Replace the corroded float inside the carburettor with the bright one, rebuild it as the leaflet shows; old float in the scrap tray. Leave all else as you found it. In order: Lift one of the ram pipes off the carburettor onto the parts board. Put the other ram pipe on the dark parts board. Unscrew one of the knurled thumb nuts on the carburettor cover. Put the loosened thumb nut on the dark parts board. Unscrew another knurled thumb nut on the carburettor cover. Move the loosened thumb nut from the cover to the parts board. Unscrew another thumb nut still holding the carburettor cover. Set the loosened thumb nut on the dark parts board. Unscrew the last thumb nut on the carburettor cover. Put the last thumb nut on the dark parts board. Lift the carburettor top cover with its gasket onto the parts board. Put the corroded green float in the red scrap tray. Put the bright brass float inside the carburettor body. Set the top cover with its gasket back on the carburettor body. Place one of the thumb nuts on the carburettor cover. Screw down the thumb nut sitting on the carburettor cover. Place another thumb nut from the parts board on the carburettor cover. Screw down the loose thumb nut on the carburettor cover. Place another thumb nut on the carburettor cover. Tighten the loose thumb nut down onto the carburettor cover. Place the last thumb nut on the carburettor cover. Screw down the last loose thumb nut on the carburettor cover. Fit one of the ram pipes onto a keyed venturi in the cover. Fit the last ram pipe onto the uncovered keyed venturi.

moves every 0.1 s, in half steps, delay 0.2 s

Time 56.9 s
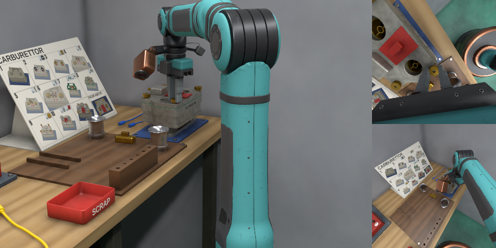C518 R492609647500600500574500433022

R499498497500396500500
R499498497500440500510
R499498497500508500508
R499498497500570500500
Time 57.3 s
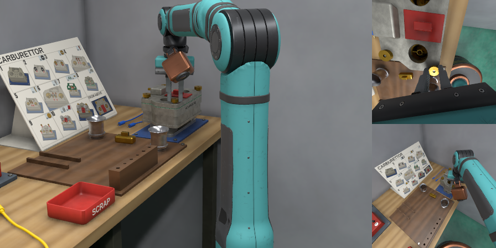C518 R492609647500600500600500498022

R499498497500614500500
R501498498500632500500
R502498496500636500500
R502496496500638500500
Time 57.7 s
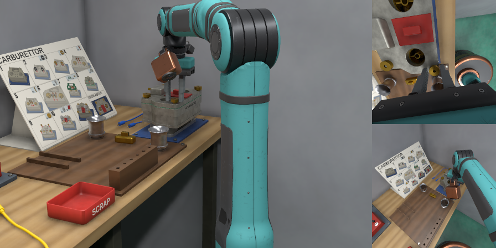C518 R491609647500600500592500461030

R499496497500638500500
R499496497500636500500
R499498497502636501500
R501498498502636501500
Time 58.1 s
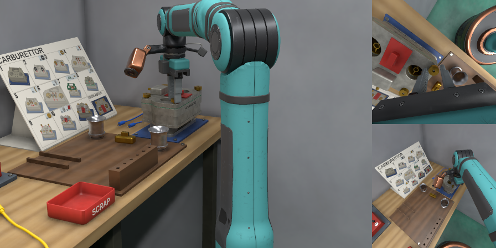C518 R491609647500600500535499406030

R501498498502636501500
R501498498500636500500
R499498497500636500500
R499498497501638498500
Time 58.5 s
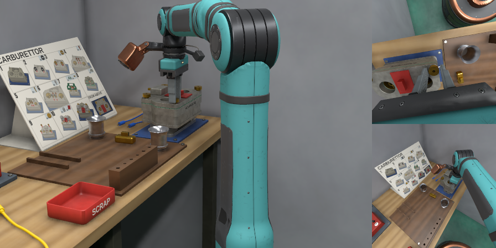C518 R491609647500600500457500410030

R499498497503636499500
R501498498503636499500
R502496496502636501500
R501496498500636500500
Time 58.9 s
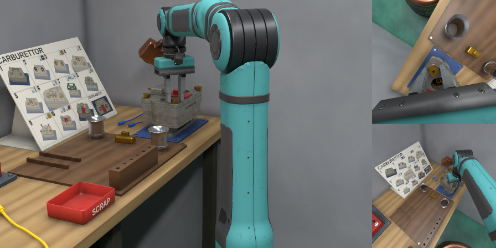C518 R491609647500600500405500469030

R499498497500636500500
R499498497501636498500
R499498497501638498500
R501496498501638498500
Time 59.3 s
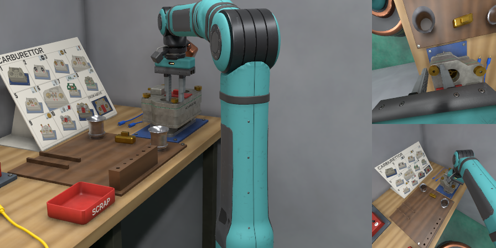C518 R491609647499600500412500547030

R501498498500636500500
R501498498500636500500
R499498497500636500500
R499498497500636500500
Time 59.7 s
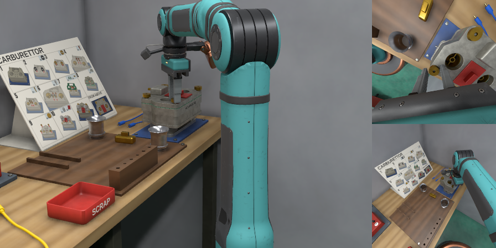C518 R491609647500600500473500596030

R499498497500636500500
R501498498500616500500
R501496498500574500500
hold
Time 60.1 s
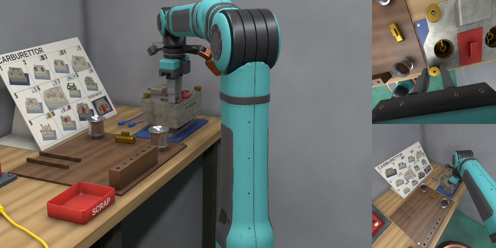C518 R491609647500600501550499586030

R499498497497508501500
hold
hold
R501498498500454500470
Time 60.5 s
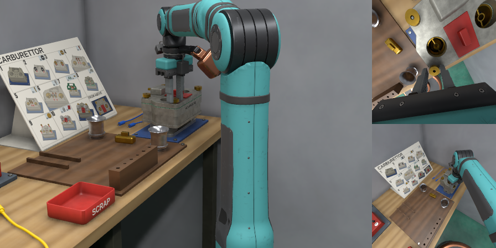C518 R491609647500600500569500573030

R501496498502410501500
R499496497500374500500
R499496497500366500500
R499496497500364500500
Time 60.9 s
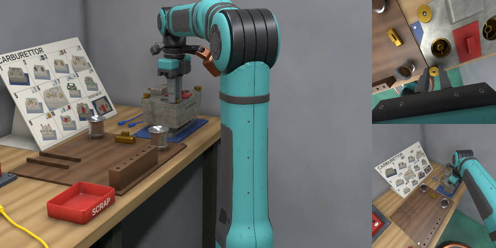C518 R491609647500600500544500590022

R499496497502364501500
R499496497500362500500
R499496497500362500500
R499496497500364500500
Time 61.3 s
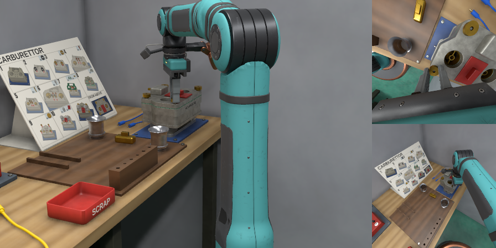C518 R491609647500600500466500594022

R499496497500364500500
R499496497500364500500
R499496497500364500500
R499496497500364500500
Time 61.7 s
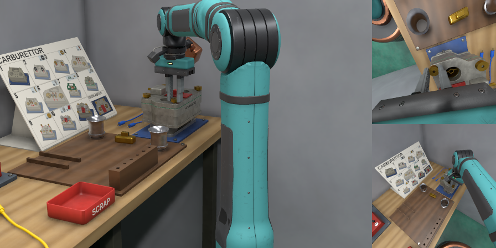C518 R491609647500600500409500541022

R499496497500364500500
R499496497500362500500
R499496497500362500500
R499496497500364500500
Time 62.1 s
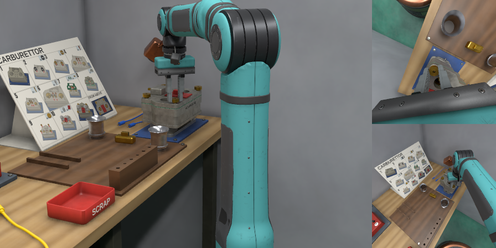C518 R492609647500600500407500462022

R499496497500364500500
R499496497498364499500
R499496497498364499500
R499496497500364500500
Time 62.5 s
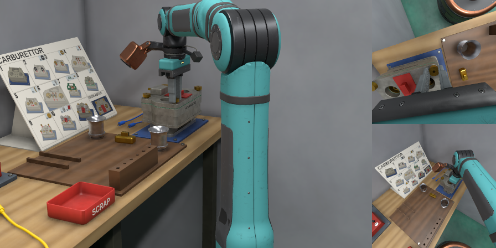C518 R492609647500600500463500407022

R499496497500364500500
R499496497500362500500
R499496497500362500500
R499496497500364500500
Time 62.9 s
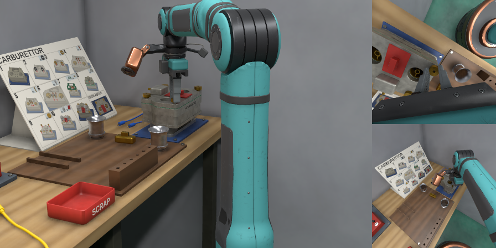C518 R492609647500600500541500409022

R499496497501364498500
R499496497501366498500
R499496497501396498500
R499496497500440500510
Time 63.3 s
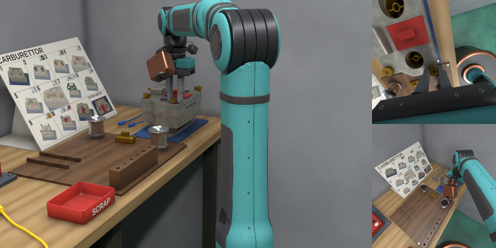C518 R492609647500600500594500467022

R499496497500508500508
R499496497501570498500
R499498497501614498500
R499498497500632500500
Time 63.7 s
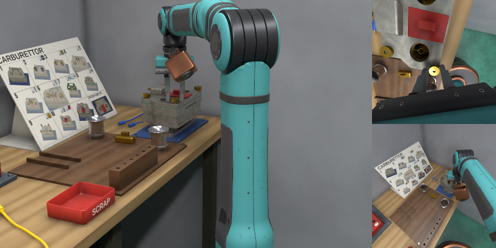C518 R491609647499600500600500495030

R501498498500636500500
R502498496500638500500
R501498498500638500500
R501498498502638501500
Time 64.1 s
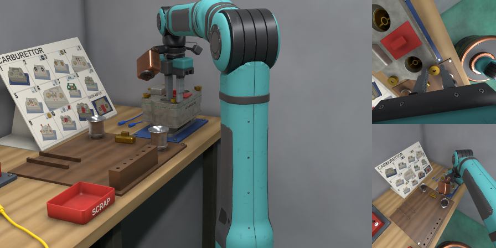C518 R491609647500600500569499428030

R501498498502636501500
R501498498502636501500
R500498496502636501500
R499498497502636501500
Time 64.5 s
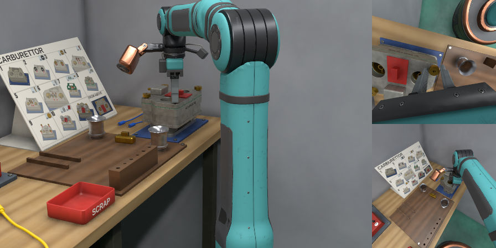C518 R491609647500600500495500400030

R499498497502636501500
R499496497500636500500
R501498498500636500500
R501498498501636498500
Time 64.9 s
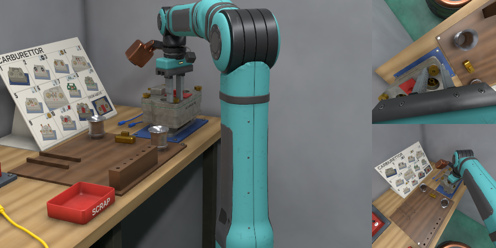C518 R491609647500600500425500434030

R501498498501636498500
R499496497501636498500
R499496497500638500500
R499498497500638500500
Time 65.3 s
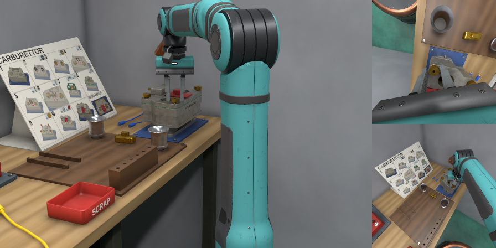C518 R491609647500600500400500508030

R501498498501636498500
R501498498501636498500
R499498497501636498500
R499498497500636500500
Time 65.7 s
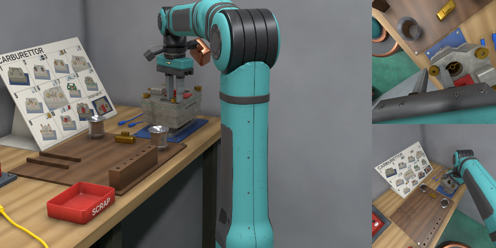C518 R491609647500600500437500578030

R499498497500636500500
R501498498500636500500
R501498498500636500500
R501496498500616500500
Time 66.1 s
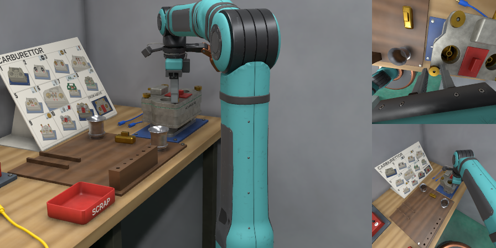C518 R491609647500600500513500599030

R499496497500574500500
hold
hold
R501498498
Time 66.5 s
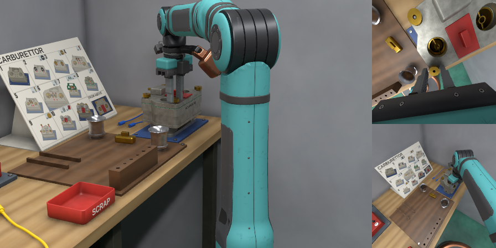C518 R491609647500600501568499574030

hold
hold
hold
R499498497500456500470
R499498497500412500500
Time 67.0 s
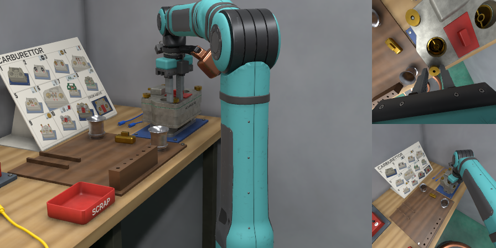C518 R491609647500600500568500573030

R499498497500376500500
R499498497500366500500
R499498497500364500500
R499498497500362500500
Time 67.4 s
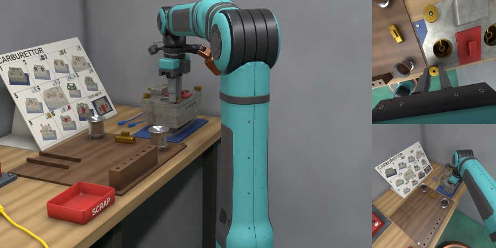C518 R491609647500600500535500594022

R499498497500362500500
R499498497500362500500
R499498497500364500500
R499498497500364500500
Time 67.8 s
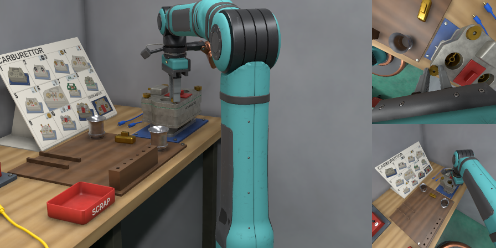C518 R491609647500600500457500590022

R499498497500364500500
R499498497500364500500
R499498497500364500500
R499498497500364500500
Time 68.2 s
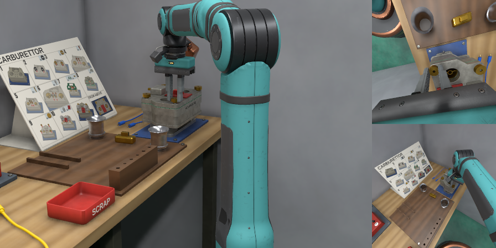C518 R491609647500600500405500531022

R499498497500362500500
R499498497500362500500
R499498497500364500500
R499498497500364500500
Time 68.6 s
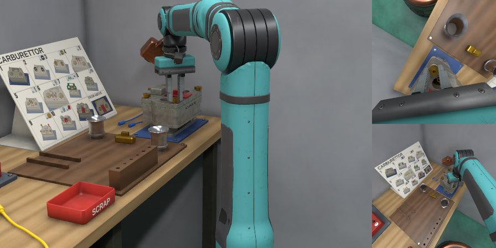C518 R492609647500600500412500453022

R499498497500364500500
R499498497500364500500
R499498497500364500500
R499498497500364500500
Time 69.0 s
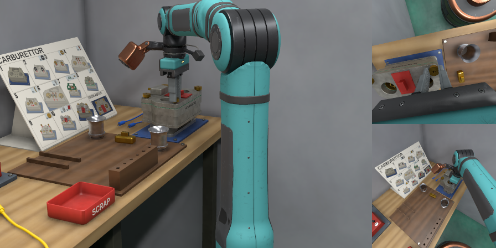C518 R492609647500600500473500404022

R499498497500362500500
R499498497500362500500
R499498497500364500500
R499498497500364500500
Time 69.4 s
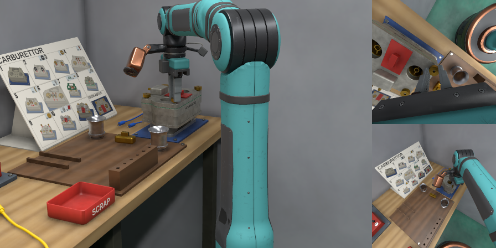C518 R492609647500600500550500414022

R499498497500366500500
R499498497500394500500
R499498497500440500510
R499498497500510500508
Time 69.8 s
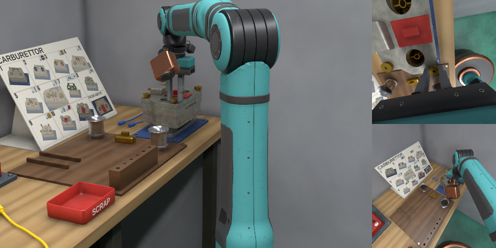C518 R492609647500600500597500476022

R499498497500572500500
R499498497500616500500
R499498497500634500500
R502498496502638501500
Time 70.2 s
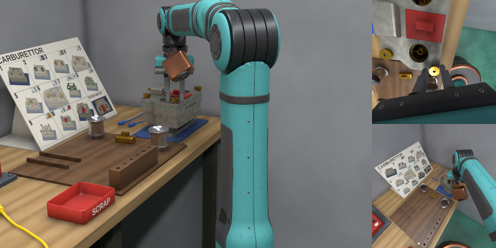C518 R491609647500600500599500487030

R502496496502638501500
R502496496502638501500
R501496498500638500500
R501498498500638500500
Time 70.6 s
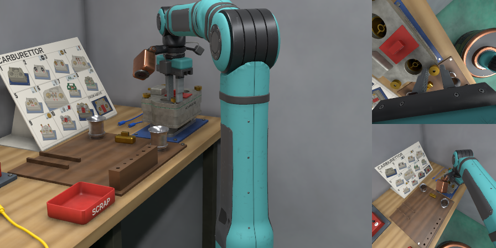C518 R491609647501600500560500420030

R499498497502638501500
R499498497502638501500
R499498497502638501500
R501498498502638501500
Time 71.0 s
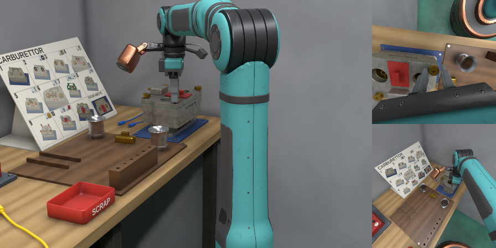C518 R492609647501600499483499401030

R501498498502638501500
R499496497502638501500
R499498497500638500500
R499498497501640498500
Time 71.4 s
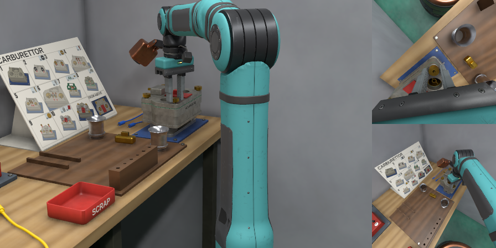C518 R491609647500600500417500444030

R501498498501640498500
R501498498501638498500
R499496497500638500500
R499498497500638500500
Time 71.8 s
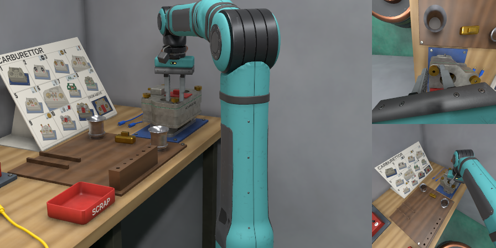C518 R491609647500600500403500523030

R499498497500638500500
R501498498500638500500
R501498498500610500500
R501498498500566500500
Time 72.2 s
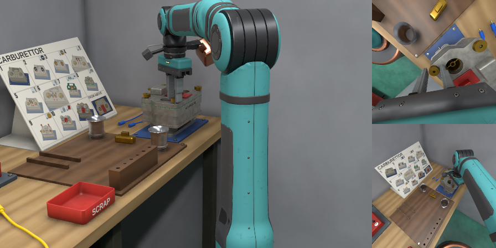C518 R491609647500600500450500587030

hold
hold
hold
R499496497498492499470
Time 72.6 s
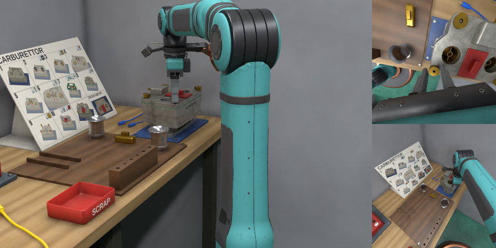C518 R491609647500600500497500600030

R499496497500454500500
R499496497500410500500
R499496497500376500500
R499496497500364500500
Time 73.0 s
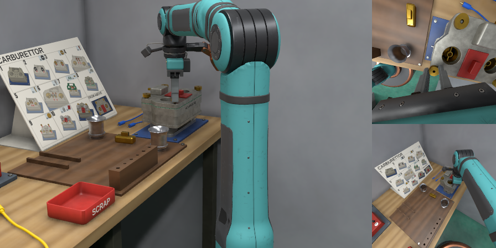C518 R491609647500600500491500600022

R499496497500362500500
R499496497500362500500
R499496497500362500500
R499496497500362500500
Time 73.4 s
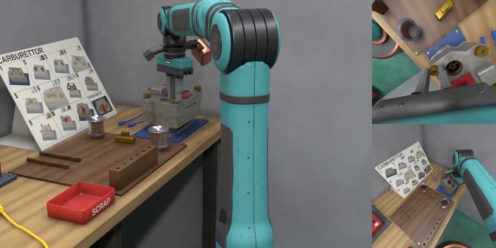C518 R491609647500600500425500567022

R499496497500360500500
R499496497500360500500
R499498497500362500500
R499496497500362500500
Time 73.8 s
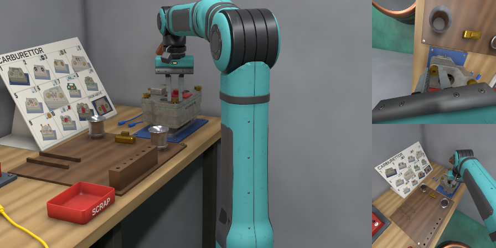C518 R492609647500600500400500491022

R499496497500362500500
R499496497499360502500
R499496497499362502500
R499496497500362500500
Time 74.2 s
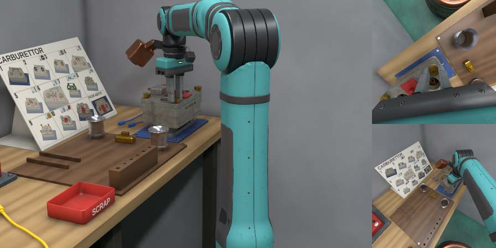C518 R492609647501600500438500421022

R499498497500362500500
R499498497500362500500
R499496497498362499500
R499496497498362499500
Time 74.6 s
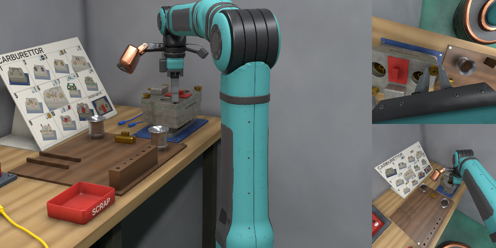C518 R492609647500600500515500401022

R499496497498368499500
R499496497500406500500
R499492497500450500500
hold
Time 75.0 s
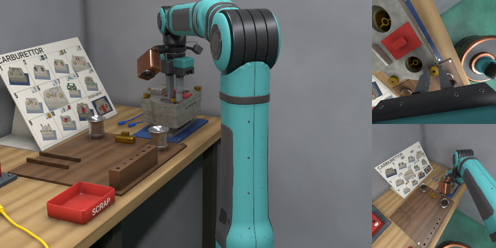C518 R491608647500600500582500443022

hold
hold
R494472495500514500500
R482448491500530500500
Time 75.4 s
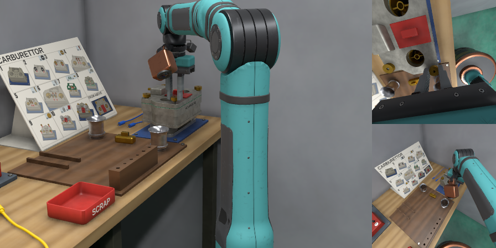C518 R491608647500600500593500462022

R450436480500560500500
R416442467500586500500
R389460459500604500500
R375476454502610501500
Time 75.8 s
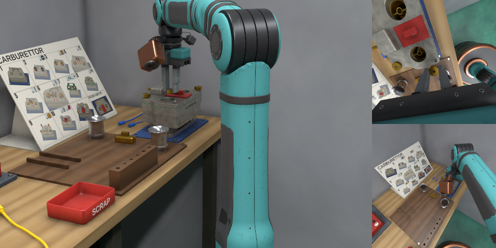C518 R487601645500600500582500443022

R372490453501610503500
R372498453501612503500
R372502453501612503500
R375518454501614503500
